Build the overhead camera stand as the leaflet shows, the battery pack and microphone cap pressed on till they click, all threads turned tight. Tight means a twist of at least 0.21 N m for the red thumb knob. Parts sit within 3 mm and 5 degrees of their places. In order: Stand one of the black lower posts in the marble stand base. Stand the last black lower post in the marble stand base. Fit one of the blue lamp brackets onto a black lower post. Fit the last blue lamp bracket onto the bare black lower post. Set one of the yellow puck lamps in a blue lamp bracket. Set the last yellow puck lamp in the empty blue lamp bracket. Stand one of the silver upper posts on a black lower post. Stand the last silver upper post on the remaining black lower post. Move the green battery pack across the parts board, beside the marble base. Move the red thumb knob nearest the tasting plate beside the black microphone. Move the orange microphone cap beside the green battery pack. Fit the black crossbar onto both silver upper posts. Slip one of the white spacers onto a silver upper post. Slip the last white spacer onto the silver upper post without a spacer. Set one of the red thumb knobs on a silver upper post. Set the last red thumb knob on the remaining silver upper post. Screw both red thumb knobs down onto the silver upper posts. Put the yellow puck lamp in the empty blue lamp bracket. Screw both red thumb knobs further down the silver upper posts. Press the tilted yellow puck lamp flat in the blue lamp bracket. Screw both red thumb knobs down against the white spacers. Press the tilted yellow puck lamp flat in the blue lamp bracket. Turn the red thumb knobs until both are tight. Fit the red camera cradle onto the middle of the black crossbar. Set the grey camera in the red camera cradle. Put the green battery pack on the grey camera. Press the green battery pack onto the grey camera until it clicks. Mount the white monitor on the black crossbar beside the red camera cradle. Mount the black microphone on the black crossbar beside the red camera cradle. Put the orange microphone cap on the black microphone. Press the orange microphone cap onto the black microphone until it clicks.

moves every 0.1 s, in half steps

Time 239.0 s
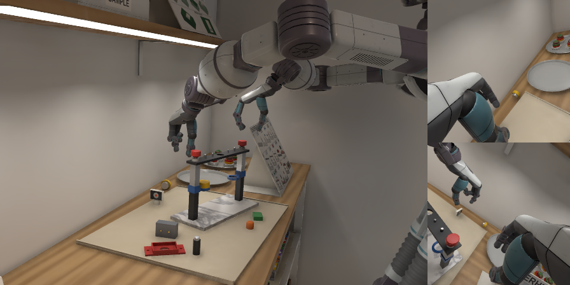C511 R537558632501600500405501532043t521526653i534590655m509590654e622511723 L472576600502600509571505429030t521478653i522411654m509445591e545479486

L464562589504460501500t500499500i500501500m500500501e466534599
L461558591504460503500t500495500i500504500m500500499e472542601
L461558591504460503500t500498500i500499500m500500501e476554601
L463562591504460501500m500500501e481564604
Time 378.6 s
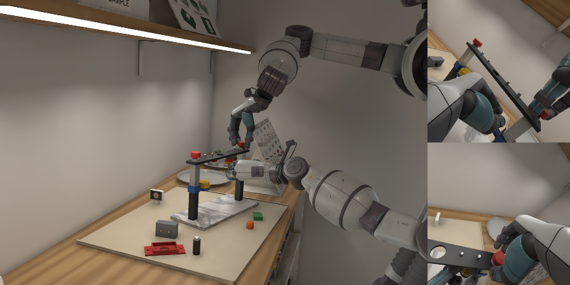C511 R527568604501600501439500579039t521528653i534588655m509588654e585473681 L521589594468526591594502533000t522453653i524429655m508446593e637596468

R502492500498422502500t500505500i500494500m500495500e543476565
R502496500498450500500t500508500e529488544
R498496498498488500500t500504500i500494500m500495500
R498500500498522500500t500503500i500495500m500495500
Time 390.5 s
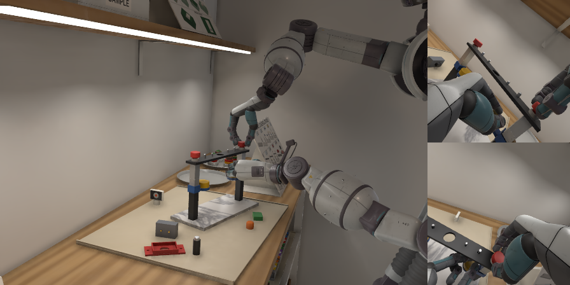C511 R527567604500600498430502572022t519536652i534578654m509580654e588468684 L521589594468526591594502533000t522455653i524429655m508446593e637596468

R498504500505584497500e460526432
R500504500503576496500 Lt499500500
R502504500502568498500t506510498i499496499
R502504500502554498500e482522464
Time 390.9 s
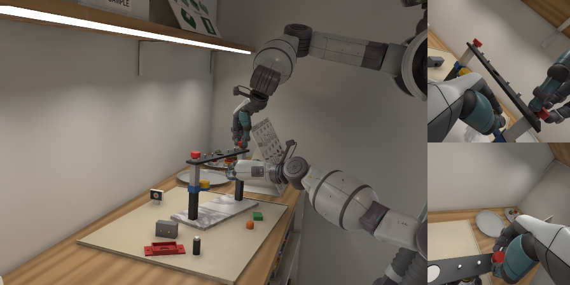C511 R527568604500600499478501598022t520536652i534577654m509580654e581474673 L521589594468526591594502533000t522455653i524429655m508446593e637596468

R500504500502540498500t504508499
R500502500502522498500t500504500i500499500m500498500
Rt498500500i500501500m500501500
R500502500500502500500t498499499i500502500
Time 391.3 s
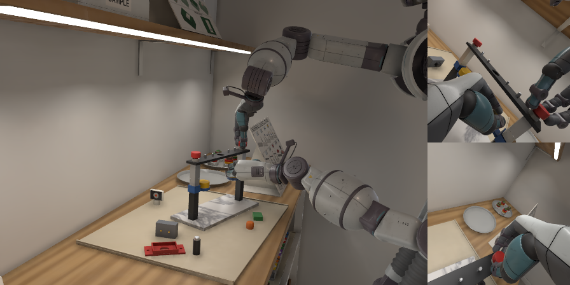C511 R527568604501600500497500600023t521536653i534576654m509581654e580476670 L521589594468526591594502533000t521454653i524429655m508446593e637596468

Rt499499499i500502500m500501500
Ri500502500m500501500
Rt500498500i500503500m500502500
Rt500494500i500507500m500506500
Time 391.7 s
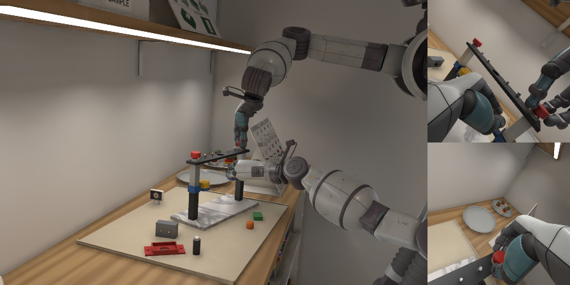C511 R527568604501600500497500600026t520534652i534579654m509583654e580476670 L521589595468526591594502533000t521454653i524429655m508446593e637596468

Ri500508500 Lt500499500
Rt501496501
hold
Ri500501501
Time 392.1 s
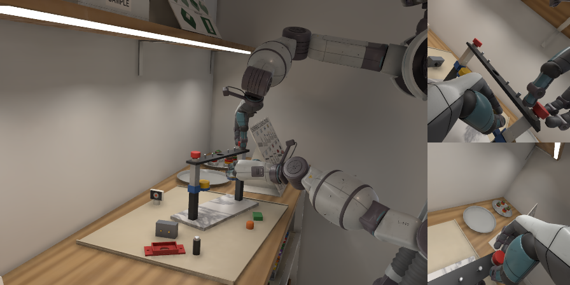C511 R527568604501600500497500600039t521528653i534588655m509588654e580476670 L521589594468526591594502533000t522454653i524429655m508446593e637596468

hold
hold
R500500500500486500500 Lt499501500
R500500500500472500500
R502494500500466500500
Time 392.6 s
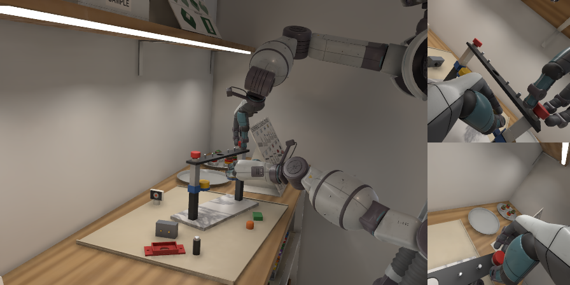C511 R527568604501600500484500599039t521528653i534587655m509588654e580476671 L521589594468526591594502533000t521454653i524429655m508446593e637596468

R502490500500464500500t500503500i500497500m500499501e511474518
R500490502500464502500t500506500i500493500m500496501
R500496500500468502500t500509500m500492500
R500500500500480500500t500505500i500493500m500494500
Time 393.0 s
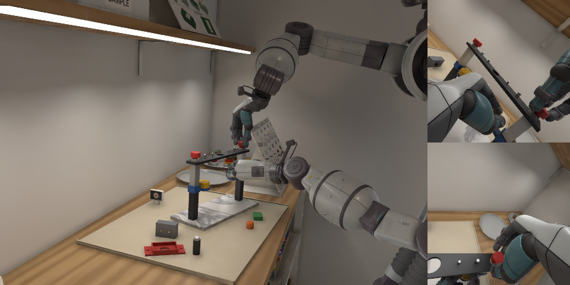C511 R527567604501600500461500592026t521535653i534581655m509582655e582471675 L521589594468526591594502533000t521454653i524429655m508446593e637596468

R500500500498496500500t500504500i500494500m500494500
R498502500498516500500t500501500i500498500m500499500
R500504500500530500500t501512497i499495498m500496498
R500504500500534500500t502522493i498491496m499491496
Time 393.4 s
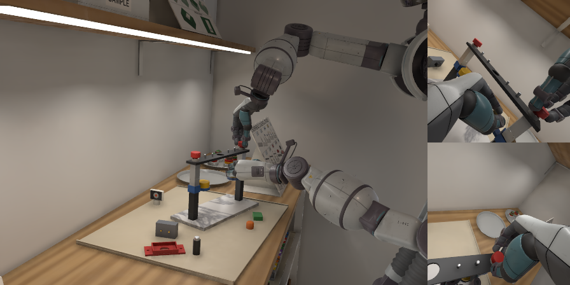C511 R527567604501600500473500596022t520536653i534578655m509580654e582473674 L521589595468526591594502533000t521454653i524429655m508446593e637596468

R500504500500534500500t504529490i498488496m499487495e490512478
R500504500500532498500t505527491i498488496
R500504502500530498500t506527491i498488496m499486495 Lt500500499
R500504502500528500500
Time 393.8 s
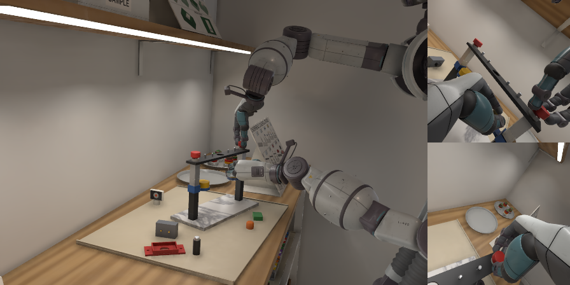C511 R527567604501600499495501600020t518538653i534576654m509580654e580476670 L521589594468526591594502533000t522454653i524429655m508446593e637596468

R500504502502524500500t507527491
R500504500502522500500 Lt499500501
R502504500500520500500
R502504502500514500500
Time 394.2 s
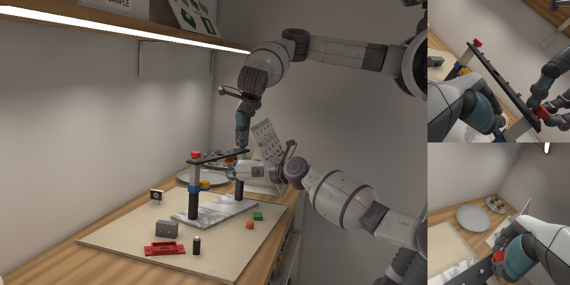C511 R527568604500600500510500599019t519538653i534575653m508580654e579478668 L521589594468526591594502533000t522454654i524429655m508446593e637596468

hold
Rt508527491m500487495
R500502500498500500500
hold
R502502502498498500500
R502502502498486500500
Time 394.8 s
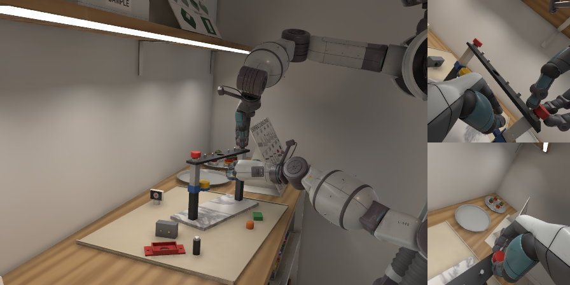C511 R527568604501600500510500599018t519538653i534575653m508579654e579479668 L521589594468526591594502533000t522454654i524429655m508446593e637596468

R500504500500474500500t506521493i498493498m500490496e506484511 Lt499500499
R502504500500478500500t501507498i499497499m500497499
Rt498500500i500499500m500501500
Rt498500500i500500499 Lt499501500
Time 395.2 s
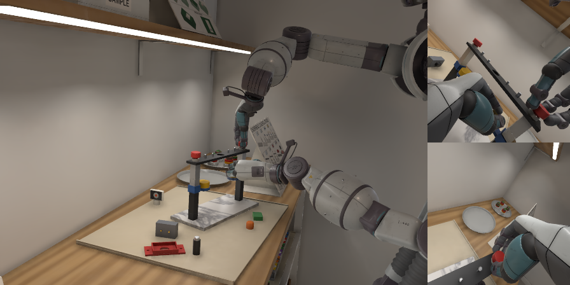C511 R527568604501600501498499600021t521536653i534576654m508579654e579476669 L521589594468526591594502533000t521454653i524429655m508446593e637596468

Rt498500500i500501500m500502501
Rm500501500
Rt499498499i500503500m500503500
Rt500493500i500508501m500507500
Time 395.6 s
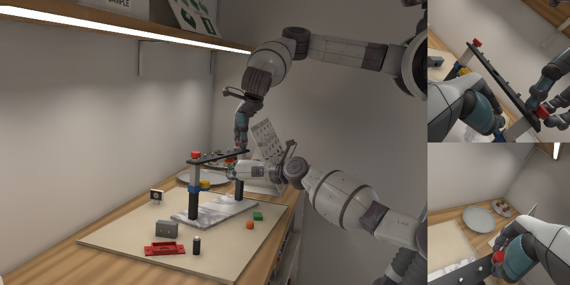C511 R527568604501600500497500600024t519535653i534577654m508582654e579477669 L521589594468526591594502533000t521454653i524429655m508446593e637596468

Rt501491499i499512500m501507500
Rt502495500i499508501m501504500
hold
hold
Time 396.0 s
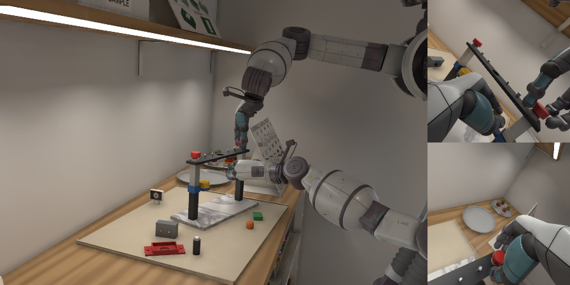C511 R527568604501600500497500600040t521528653i534588655m509588654e579477670 L521589594468526591594502533000t521454653i524429655m508446593e637596468

R500500500500498500500 Lt500501501
R500500500500486500500
R500500500500472500500
R500494500500466500500
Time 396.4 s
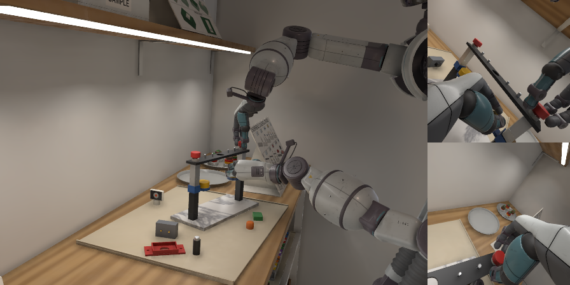C511 R527568604501600501484500599040t521528653i534588655m509588654e580476671 L521589594468526591594502533000t521455654i524429655m508446593e637596468

R500488500498466502500t500502500i500498500m500499500 Lt499500500
R500490500498466502500t500505500i500495500m500495500e513476521
R500496500500468500500t500508500i500492500m500492500 Lt499499500
R500500500500478500500t500510500i500495500m500490500
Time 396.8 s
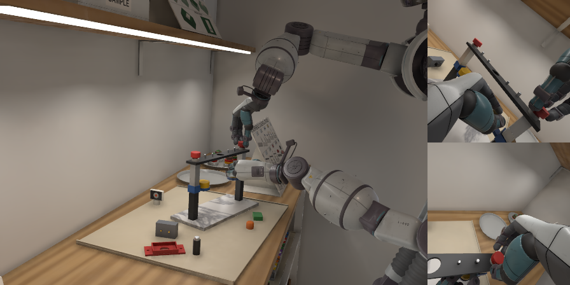C511 R527567604501600500461500592028t521534653i534582655m509582654e582471675 L521589595468526591594502533000t521454654i524429655m508446593e637596468

R500500500500494500500t500503500i500495500m500495500
R498502502500514500500t500498500i500499500m500500499
R498504500500530500500t501508498i499495499m500496498 Lt500500499
R498504500500536500500t502520494i499491497m499492496
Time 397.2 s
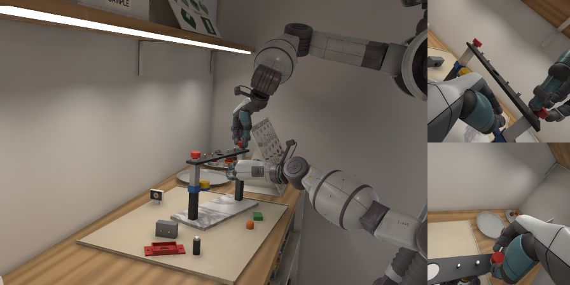C511 R527567604501600500473500596023t521535653i533578654m509580654e582473674 L521589595468526591594502533000t521454653i524429655m508446593e637596468

R500504498500536500500t503524492i499489496m499490496
R500504500500532500500t504521494i499491497e491512482
R500504502500530500500t504517495i498493498m500491497
R500504502500526500500t506519495i498492498m500490497
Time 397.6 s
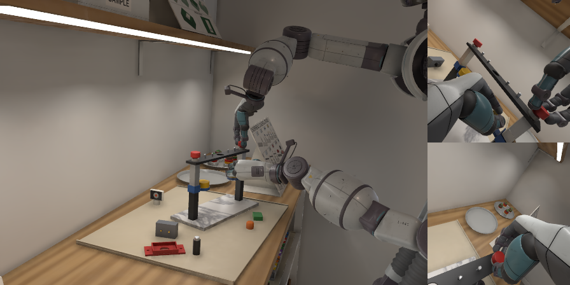C511 R527567604500600500495500600021t518537652i534577654m509580654e580476671 L521589594468526591594502533000t521454653i524429655m508446593e637596468

R502504500500524498500t507522493i498491497m499488496
R500504500500522498500t508524493i498490497e494508487
R500506500500520500500t508524492e495492483
R500504500500514500500 Lt500500501
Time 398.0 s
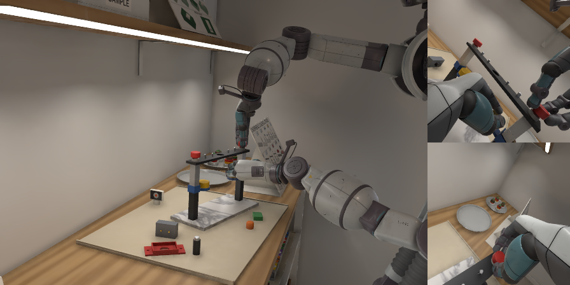C511 R527568604500600500510500600020t518537652i533576654m509580654e579476668 L521589595468526591594502533000t521454653i524429655m508446593e637596468

R502504500
hold
hold
R500506502500484500500
R500506500500472500500t507518495i499493498m500490497
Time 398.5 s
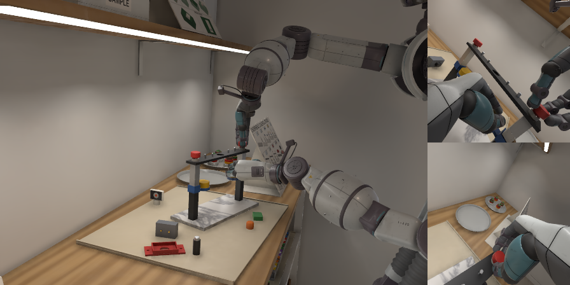C511 R527568604501600500507500600020t518538652i533576654m508580654e579476668 L521589594468526591594502533000t522454654i524429655m508446593e637596468

R502506500500478500500t502506499i500497499m500497499 Lt499501499
Rt498500500i500499500m500501500
Rt498500500i499500500
Rt498500499i499501500m500502500
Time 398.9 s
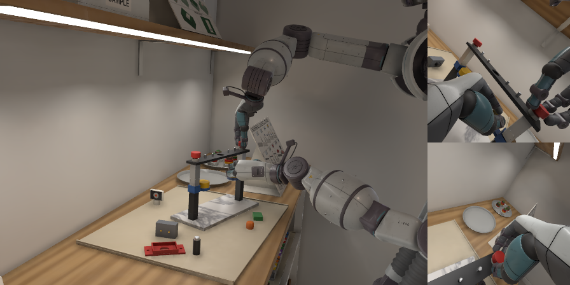C511 R527568604501600500497500600023t519535653i534577654m508581654e579475669 L521589594468526591594502533000t522454653i524429655m508446593e637596468

Rt499500499i500501500
Rt499498499i500503499m500503500 Lt500499501
Rt500494500i500509500m500506500
Rt502492501m500505501
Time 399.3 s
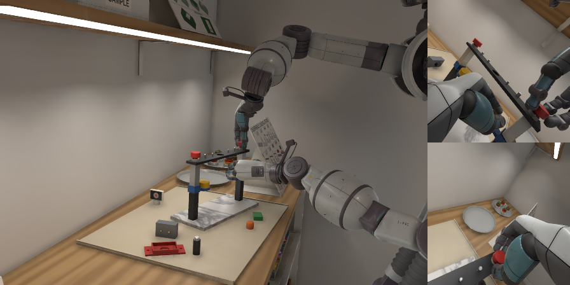C511 R527568604501600500497500600030t518533652i533582654m509585654e579475669 L521589594468526591594502533000t521454654i524429655m508446593e637596468

Rt503495501
R500500500500498500500
R500500500500486500500
R500498500500472500500e506482511
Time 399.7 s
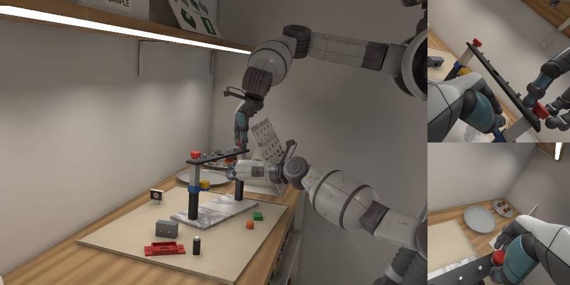C511 R527568604501600500493500600039t521528653i533587654m509588655e580475669 L521589594468526591594502533000t522454654i524429655m508446593e637596468

R500494500500466502500 Lt500501499
R500490500500466500500t501501501m500498500
R500490500500466500500t501505501i500497501m500495500 Lt499501499
R500496500500468500500t501508501i500493501m501492500
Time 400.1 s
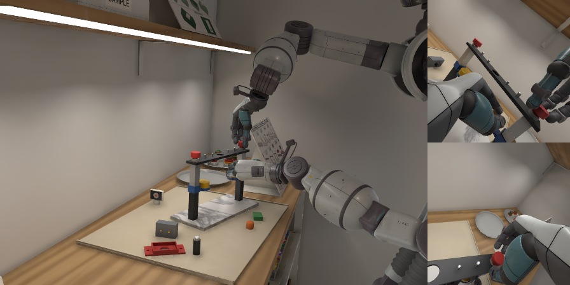C511 R527567604501600500469500595037t521529653i533587654m509585655e582470673 L521589594468526591594502533000t522455653i524429655m508446593e637596468

R500502500498480500500t500510500i500490500m501495500e510488512
Rt500506500i500494500m500495500 Lt500500501
R500500500500514502500t500501500m500499500
R502506500500530500500t501511497i500496499m499494498 L500504500500500498500
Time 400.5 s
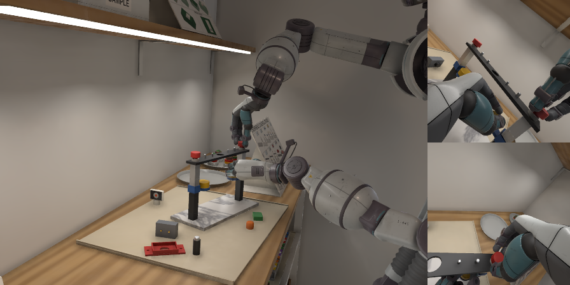C511 R527567604501600500464500593025t521535654i533579655m509581655e583469674 L521589595468526591594502533000t521455653i524429655m508446593e637596468

R500504500500536500500t502522493i499491497m499490496
R498504500500534500500t503529490i498487495m499486494
R500504500500532498500 L500500500
R500504502500530498500t506527491i498486496m499485494
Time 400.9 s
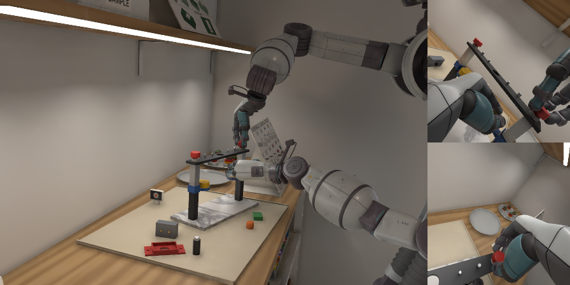C511 R527567604501600499488501599020t519538653i534577654m509580655e581473670 L521589595468526591594501533000t522455654i524429655m508446593e637596468

R500504502502526500500i498487496e491508484
R500504500502524500500m499484494
R502504500500524500500t509528491
R502504502500520500500
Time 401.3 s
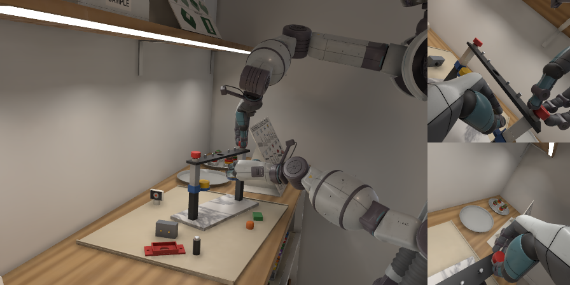C511 R527568604500600500506500600019t517538653i534575654m508580655e579475668 L521589594468526591594501533000t522454654i524429655m508446593e637596468

R500504502500512500500
Rt510527491i498491497m500485494
R502504500
Rt511526491
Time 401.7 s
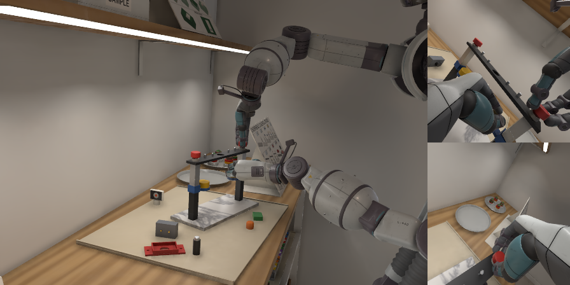C511 R527568604500600500510500599019t518537653i534575654m509580654e579476667 L521589594468526591594501533000t522454654i524429655m508446593e637596468

Rt511525492i498492498
Rm498486495
R500504500498486500500
R500504500498474500500t505520494i499494498m499490496
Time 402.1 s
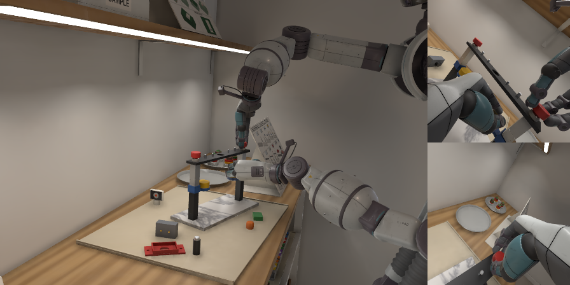C511 R527568604501600500507500600019t523537653i534574654m508579654e579476668 L521589594468526591594501533000t522454654i524429655m508446593e637596468

R502504500500478500500t499507498i500498499m501497499
Rt496500500i500501500m501501501
Rt495499500i500501500m501502501
R500504500498500500500i500501500m500502500
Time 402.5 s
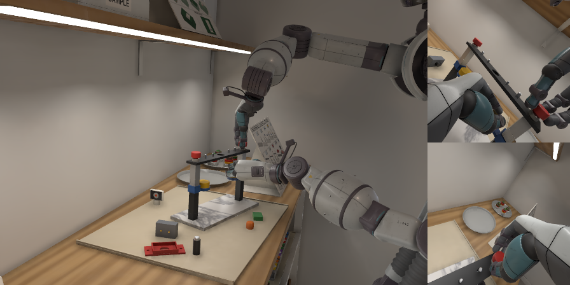C511 R527568604501600501497499600022t522535654i534576654m509580655e579475669 L521589594468526591594501533000t522454654i524429655m508446593e637596468

Rt498500500i500501500m500502500
Rt499498500i500503500m500504500
Rt499493499i500509500m500507500
Rt500491499i500510500m500507500
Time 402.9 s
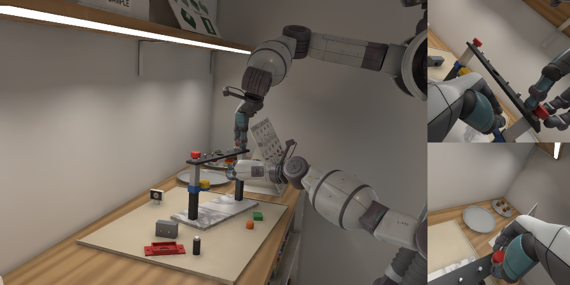C511 R527568604501600500497500600030t520532654i534580654m509585654e579475669 L521589595468526591594501533000t522454654i524429655m508446593e637596468

Rt500495500m500504500
Rt501499500m500501500
Ri500501501m500499500
R500500500500498500500
R500500500500486500500
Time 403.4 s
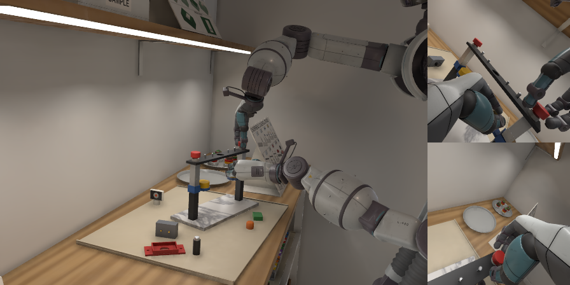C511 R527568604501600500497500600040t521528653i534588655m509588654e580475669 L521589595468526591594501533000t522454654i524429655m508446593e637596468

R500500500500472500500e506482509
R500494500500466500500
R500488500500466500500t500502500i500497500m500498500
R500490500500466500500t500505500i500493500m500495500
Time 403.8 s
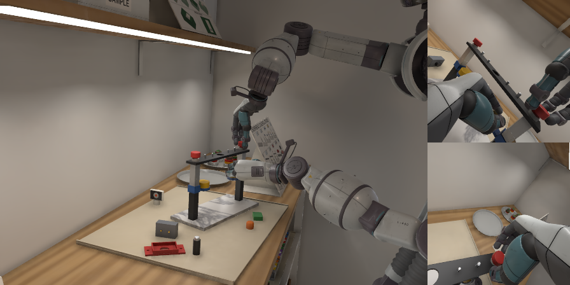C511 R527567604501600500475500597038t521528653i534587655m509587654e581471672 L521589594468526591594501533000t522454654i524429655m508446593e637596468

R500496500500468502500t500508500m500492500
R500502500500480502500t500510500i499493500m500495500
R500502500498494500500t500504500i499494500m500495500
R500502500498514500500t500502499i499497499m500497499
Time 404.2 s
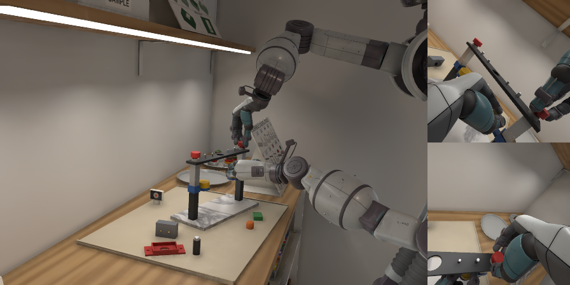C511 R527567604501600500460500592024t521535654i534579655m509581655e583470675 L521589595468526591594501533000t522454654i524429655m508446593e637596468

R500504500500530500500t501513496i499493497m499492497e491508480
R500506500500536500500t503524492i499490496m499489495
R500504500500534500500t504527491i499489496m499488495
R502504500500532498500i498488497m499486495
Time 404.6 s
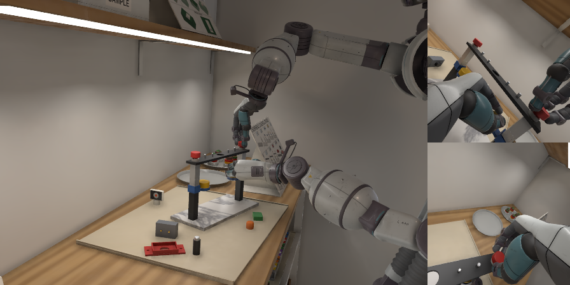C511 R527567604500600499482501598021t519537652i534577654m509580654e581472671 L521589594468526591594501533000t522454654i524429655m508446593e637596468

R500504502502530498500
R500504502502528498500t507525492m499486494
R502506500500524500500t509525492
R502506500500522500500e494508491
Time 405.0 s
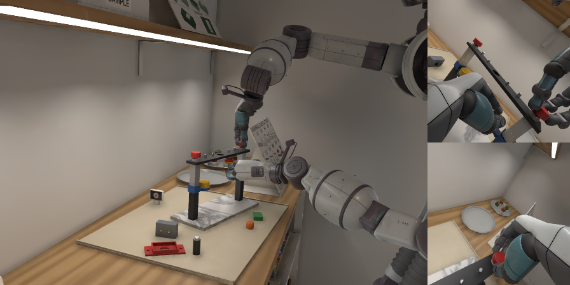C511 R527567604500600500502500600020t516537652i534575654m509580654e579475669 L521589594468526591594501533000t522454654i524429655m508446593e637596468

R502506502500520498500
R502506502500514498500
R502504500t508527491i498493497 Lt499500499
hold
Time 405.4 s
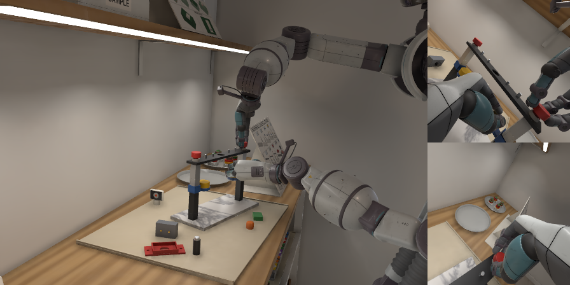C511 R527568604501600500511500599018t522537653i533572653m508579653e579476667 L521589594468526591594501533000t522455654i524429655m508446593e637596468

hold
hold
Lt499499500
R502502500498498500500
R502502500498486500500
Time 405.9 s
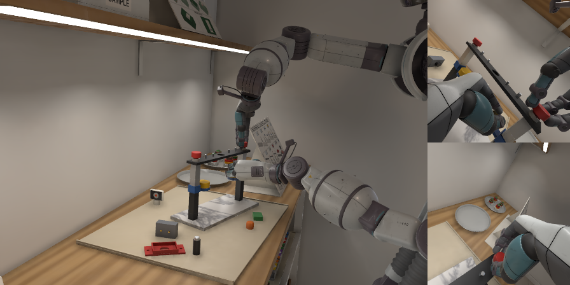C511 R527568604501600500510500599018t522537653i533573653m508579653e579476667 L521589594468526591594501533000t521454653i524429655m508446593e637596468

R502504500500474500500t502520494i500496499m500490497
R502504498500478500500t500507498i500498499m500497499
Rt499500500i500499500m500501500
R502504500t498499500i499500500
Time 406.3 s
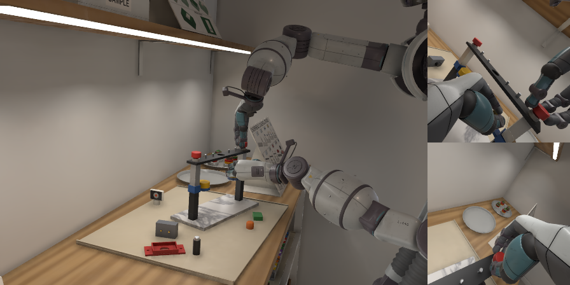C511 R527568604501600501497499600020t524536653i533574653m508579653e579475669 L521589594468526591594501533000t521454653i524429655m508446593e637596468

Rt498499500i499500500m500501500
Ri500501500m500501500
Rt499498499i500502499m500503500
Rt499493500i500509500m500507500
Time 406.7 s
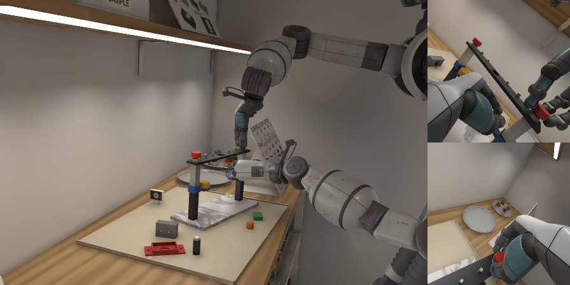C511 R527569604501600500497500600024t523534653i533576653m508581653e579475669 L521589595468526591594501533000t521454653i524429655m508446593e637596468

Rt498492500i500512501m500507501 Lt499501501
Rt499495501i500511502
R500500500500498500500t500499501i501504501
R500500500500486500500t500501500m501500500
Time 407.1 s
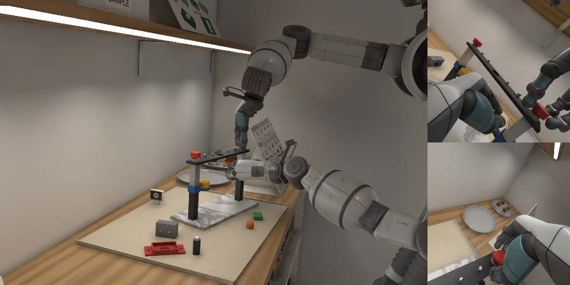C511 R527568604501600500497500600040t521527653i533588655m508588654e579475669 L521589594468526591594501533000t521454654i524429655m508446593e637596468

R500498500500472500500t500501500e508482512
R500494500500466502500
R500488500500466502500t500502500i500499500m500499500 Lt500500499
R500494500500466500500t500506500i500495500m500495500
